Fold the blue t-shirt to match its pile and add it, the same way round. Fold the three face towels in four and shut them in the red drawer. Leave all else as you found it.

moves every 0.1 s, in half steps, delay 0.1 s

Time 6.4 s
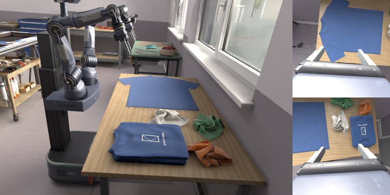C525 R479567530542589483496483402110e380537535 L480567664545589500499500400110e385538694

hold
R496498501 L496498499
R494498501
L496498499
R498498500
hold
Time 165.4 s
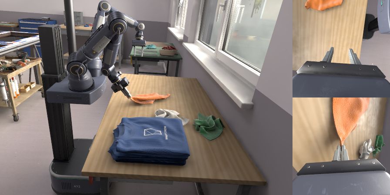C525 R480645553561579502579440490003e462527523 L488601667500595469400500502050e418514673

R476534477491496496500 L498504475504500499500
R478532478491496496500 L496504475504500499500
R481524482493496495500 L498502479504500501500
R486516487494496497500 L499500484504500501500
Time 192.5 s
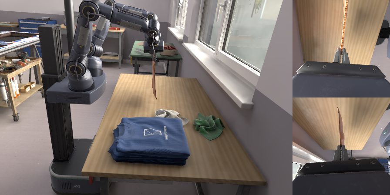C525 R514578550512582555401511505003e432511508 L515581614511598485401512501004e436510647

R451506499495500505500 L451518501501500504500
R451508499495498505500 L451516501501502504500
R451510499497498504500 L451516501501502504500
R449512499499498504500 L449516501501500504500
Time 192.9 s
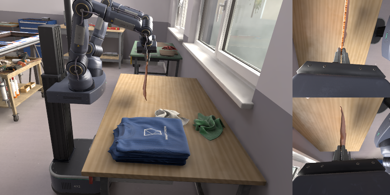C525 R504580550509584553400508504003e425509508 L505584614508599486400508502004e430508650

R449514499499498506500 L449514501501500506500
R455516500 L455514502
R467518500499500504500 L467516502499500504500
R480518498499500504500 L480516500499500504500
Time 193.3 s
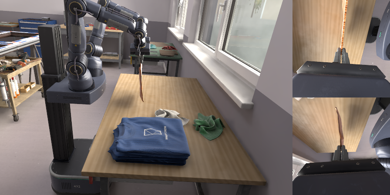C525 R494583551506584553400505503003e418508506 L495588614505599486400505502004e424507652

R496520497499498504500 L496518499499500506500
R509524497499498504500 L508522501e523504484
R518524499499498504500 L518524501501500504500
R522522500499500504500 L522524500501502504500
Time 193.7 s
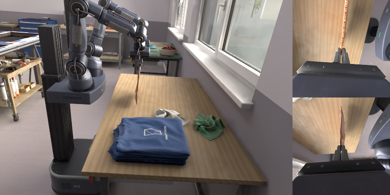C525 R495589550503585553400502502003e420509507 L496593614502599486400502501004e426507651

R527522499499500504500 L528524503501502504500
R531524499499498506500 L532524502499500504500
R537526498499498506500 L536526502499500506500
R541528499499498506500 L540528501501500506500
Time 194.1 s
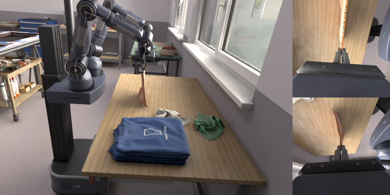C525 R501594550499585553400498501003e430511508 L502598614498599486400498502004e434510647

R541528499 L540528501501500504500
R541528499499500504500 L540528501501500504500
R539528499499500504500 L540528501499500504500
R541532499499498504500 L542532501499500504500
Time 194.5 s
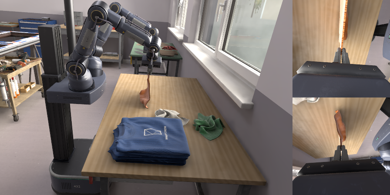C525 R511600550495584553400494500003e442515509 L512605614493599486400493502004e445514644

R541532499499498504500 L542532503499500504500
R541532499 L540532501
R541532499500500502500 L540534501502500502500
R541534499 L540534501
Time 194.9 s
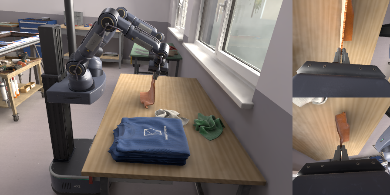C525 R520608550492584553400491499003e453522511 L521612614490599486400491503004e456521641

R543536500 L544538502
R547538500 L548540503501500496500
R547540500499500496500 L548540503
R543538500499502496500 L542540501499500496500
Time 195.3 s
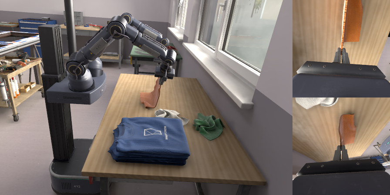C525 R530617550492584554400491499003e463531513 L531621613491599487400491503004e465530638

R529532499499502494500 L528534501499500494500
R513526498497502491500 L514526502501498492500
R492520499496504487500 L496516501500498486500
R474516499495506481500 L477514502500498480500
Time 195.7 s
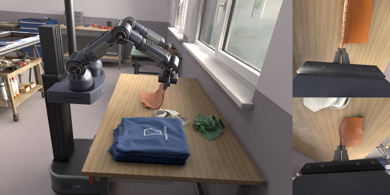C525 R536624550497585553400496500003e468537513 L537628613495599486400495502004e471536637

R457512500496506477500 L463510504500498476500
R451512499496506479500 L457508502500498476500e457456502
R452514497495506481500 L459510501500500478500
R458514499495506481500 L463512502500500480500
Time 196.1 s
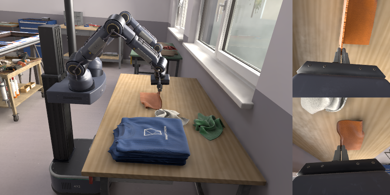C525 R527628550512586550401511505003e460529510 L529631613512598486401512501004e463527639

R462516499495506481500 L465514502501498482500
R462518499497504483500 L465516502501498484500
R462520499497504483500 L467516500499498484500
R464522500497506483500 L469518503499498484500
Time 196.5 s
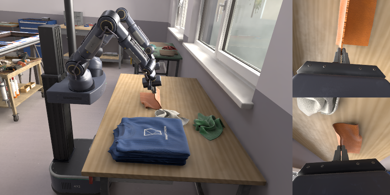C525 R519632550525584548403524508003e454525506 L522635613525596486403525500004e457522639

R471518501498504487500 L473514503500500486500
R480512498497502491500 L480510500502500490500
R486506498 L489506502
R494500499498502498500
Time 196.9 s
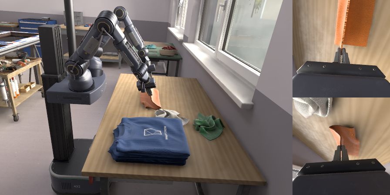C525 R514636550533583546406532509003e451526501 L518638614534593486406534500004e454520638

L498500502500500500500
hold
hold
hold
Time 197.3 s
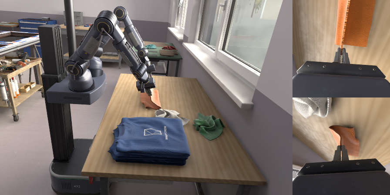C525 R514636550533583546406533510003e451526501 L518638614534593486406534500004e454520638

L498498502
hold
R502494500500500502500 L502494502500500502500
R510486500501498506500 L508488501501500506500
R516474501502496513500 L512478502500500512500
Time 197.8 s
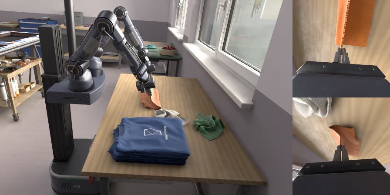C525 R514635550533583546406532510003e451525501 L518638614533593486406533500004e454520638

R520464500503494517500 L516468501501502518500
R516458499503494519500 L514462502500502522500
R509454497502494521500 L506458501500500522500
R500450500501496518500 L498454502501500518500
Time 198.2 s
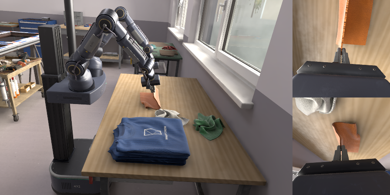C525 R518629550521585549402520507003e452523507 L521632614521597486402521501004e455521640

R492446501502496513500 L490448500500502512500
R486444500503498509500 L484446501501502508500
R482440499503498509500 L477442502501500508500
R478440500503496509500 L475442502500500510500
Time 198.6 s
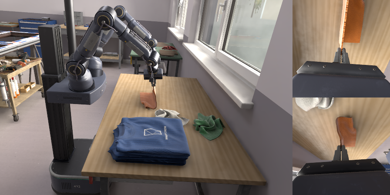C525 R517617550511585551401510505003e449520509 L520621614510598486401511501004e452519642

R476442500503496509500 L473444501501500508500
R476446500501498506500 L469448501501500506500
R471448501501498506500 L467450500501500506500
R465452500 L465452500
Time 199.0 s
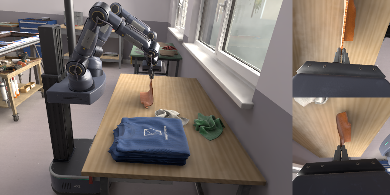C525 R513605550505585553400505503003e442516509 L514609614504599486400505501004e445514644

R464454500 L463454502500500502500
R459454501500500502500 L459454501499500504500
R457456500499500504500 L457456500
R457462500499498504500 L459462501
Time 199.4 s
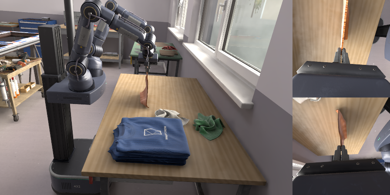C525 R505595550504585553400503503003e433512509 L506599614502599486400502501004e437511647

R459464501 L459464503500502502500
R461470501 L461470501
R464476500500500502500 L465476502502500502500
R465480500 L467480500
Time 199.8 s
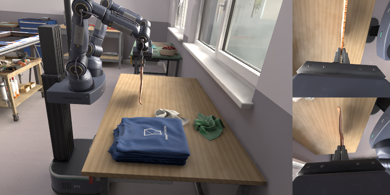C525 R497587550502585553400501502003e423509507 L498592614501599486400501502004e428508650

R469480501 L469480501
R469482501 L471484501
R472486499 L471486501
R476490500 L473490501
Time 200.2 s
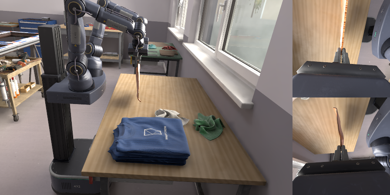C525 R490583550501585553400500502003e416508506 L492588614500599486400500502004e423507652

R480494500 L480494500
R488496500 L488496500
R494498499
hold
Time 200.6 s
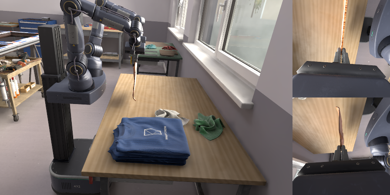C525 R486582550501585553400500502003e412508506 L487586614500599486400500502004e419507654

hold
hold
hold
L497500504
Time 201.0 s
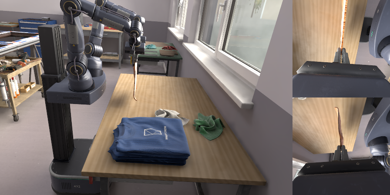C525 R486582550501585553400500502003e412508506 L487586614500599486400500502004e419507654

hold
hold
hold
hold
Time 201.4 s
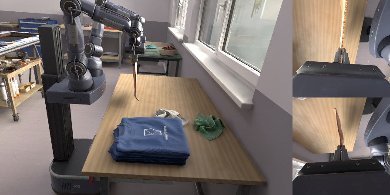C525 R486582550501585553400500502003e412508506 L487586614500599486400500502004e419507654

hold
hold
hold
hold
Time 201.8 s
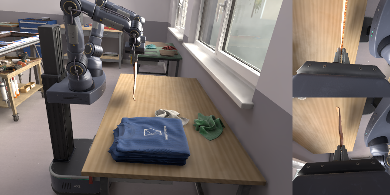C525 R486582550501585553400500502003e412508506 L487586614500599486400500502004e419507654

hold
hold
hold
hold
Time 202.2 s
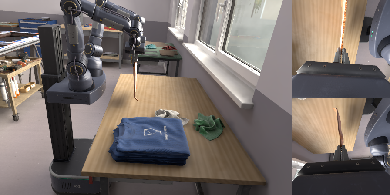C525 R486582550501585553400500502003e412508506 L487586614500599486400500502004e419507654

hold
hold
hold
hold
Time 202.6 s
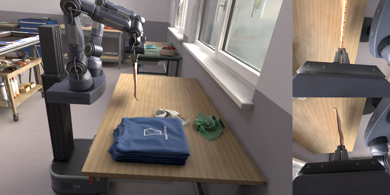C525 R486582550501585553400500502003e412508506 L487586614500599486400500502004e419507654

hold
hold
hold
hold
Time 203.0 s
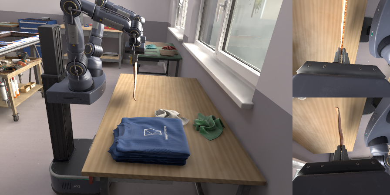C525 R486582550501585553400500502003e412508506 L487586614500599486400500502004e419507654

hold
hold
hold
hold
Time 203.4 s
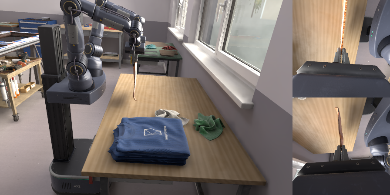C525 R486582550501585553400500502003e412508506 L487586614500599486400500502004e419507654

hold
hold
hold
hold
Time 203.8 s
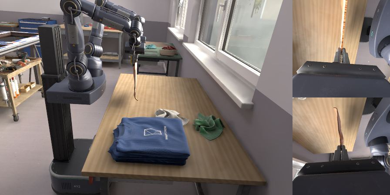C525 R486582550501585553400500502003e412508506 L487586614500599486400500502004e419507654

hold
hold
R498500500 L500498502
R504504499 L506504501
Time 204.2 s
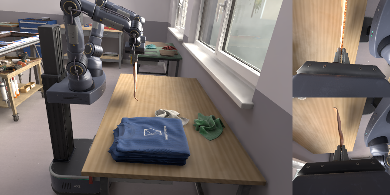C525 R486582550501585553400500502003e412508506 L487586614500599486400500502004e419507654

R514510499 L514510500
R525518498 L524518500
R533522500 L534522502
R541520499500500502500 L540520501500500502500e541504475
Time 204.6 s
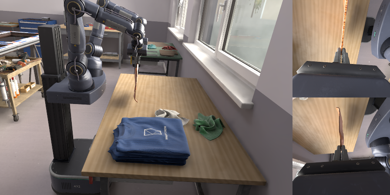C525 R491585550501585553400500502003e416508506 L492589614500599486400500502004e423507652

R545518500 L542518501
R547518498500498502500 L547518500500500502500
R547518498499498504500 L548518503499500504500
R547520498 L547520500499500504500
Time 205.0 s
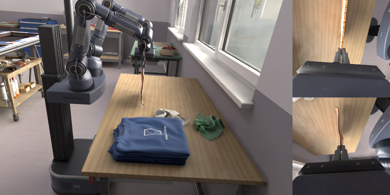C525 R502590550498584553400497501003e431511509 L503594614497599486400497502004e435510646

R547522500499500504500 L546522502501500504500
R545522500 L546522502
R545524500500500502500 L544524502500500502500
R543526500499498504500 L543528500500500502500
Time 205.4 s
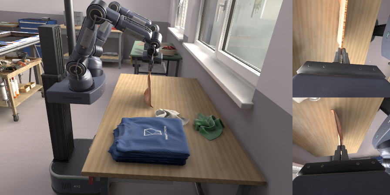C525 R512595550496584553400495500003e440514510 L513599614494599486400495502004e444513643

R541528499e555534502 L542530501500500502500
R541530499500500502500 L542530501502500502500
R541532499500500502500 L540530501502500502500
R539532499 L538532501500500502500
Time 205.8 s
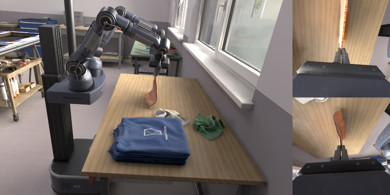C525 R522602550493584554400492499003e454523511 L524607614492599487400492502004e456522639

R539534499500500502500 L538534501500500502500
R537536498499500504500 L536536500500500502500
R537536498 L536536500500500502500
R539538499498500500500 L540540501500500500500
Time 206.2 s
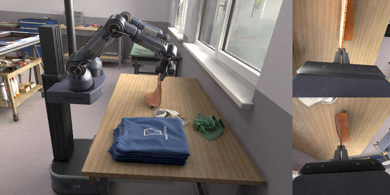C525 R530610550491584554400490499003e461529512 L531614614490598486401490502004e463528638

R541542499499500496500 L542542501501500496500
R541544499 L540544501
R536542500499502496500 L536542502501500494500
R522536500499502494500 L524536502499500492500
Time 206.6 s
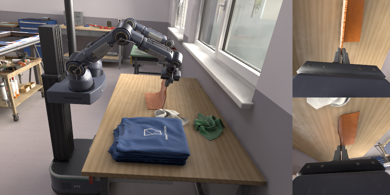C525 R539619549493584553400492499003e470538514 L540623613491599486400491503004e472538635

R506528499498504489500 L508526501500498490500
R486518500497504483500 L487516502501498484500
R467512500495506481500 L471510501500498478500
R455510500496506479500 L461508501500498478500e459446505
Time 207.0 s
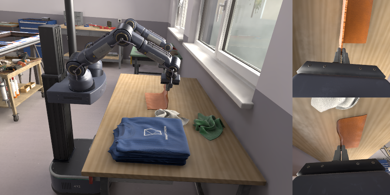C525 R540625550502585552400501502003e470539513 L541629613500599486400501502004e472538636

R451510499496506479500 L457510502500498478500
R454514498495506481500 L457510500500500480500
R458516499497504483500 L463512504501500482500
R462518499497504483500 L467514502501498484500
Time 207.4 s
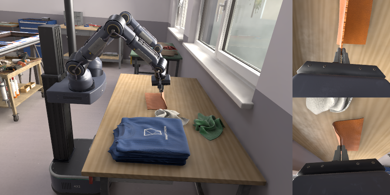C525 R529629550518585549402517506003e459528509 L532632614518597486402518501004e462526638

R462520499497504483500 L465516500499498484500
R462520499497506485500 L465518502499498484500
R464518500497506485500 L467516502501500484500
R471516501498504487500 L473514501500500488500
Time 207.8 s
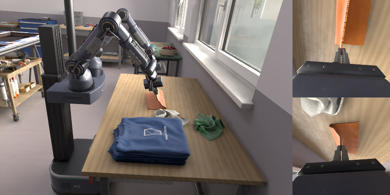C525 R521634550530583547405529509003e455526504 L525636614530594485405530500004e457522638

R478512498498502489500 L480510500500498490500
R490506498 L489504502
R496502499
hold
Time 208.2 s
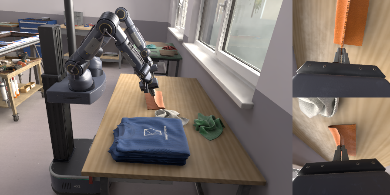C525 R519636550534582546406533510003e454527501 L522638614534593485406534499004e456521637

L498500502
hold
hold
hold
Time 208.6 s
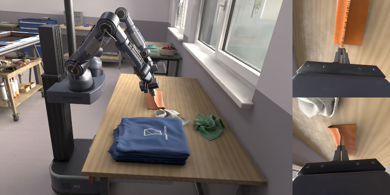C525 R519636550534582546406533510003e454527501 L522638614534593485406534499004e456521637

R500496500 L500498502
R508490499500500502500 L504492501501500504500
R520486500501498506500 L510486502501502508500
R535480500500498510500 L518478501500502510500
R542476501501496514500 L524476502500500514500
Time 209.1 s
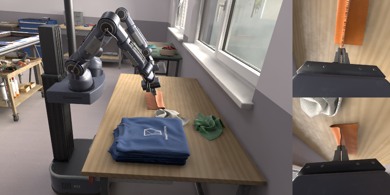C525 R522634550530583547405529509003e455527503 L524636614530594485405530500004e457522638

R544478502501496514500 L525476498501500516500
R546482502501496514500 L525480498501502516500
R545486500501496514500 L527486499501502516500
R543492500501496514500 L526492501500500514500
